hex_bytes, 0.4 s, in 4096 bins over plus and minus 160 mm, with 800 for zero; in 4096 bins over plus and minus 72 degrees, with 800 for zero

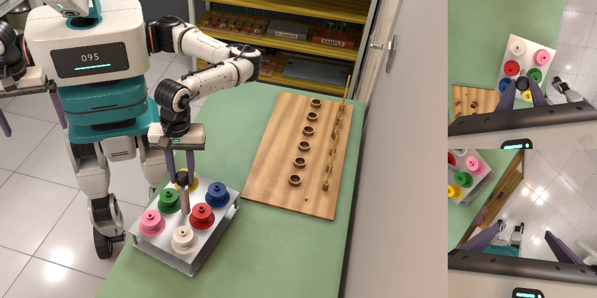R -490 739 804, 0 100 0, -98 0 -21, 128. L -113 831 708, 1 100 -4, -100 1 4, 34. Base. Camera 1055, -1 72 70, 100 1 0

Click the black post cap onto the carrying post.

80080080080080080000080B80B80B7FA8037FDFEF800800800
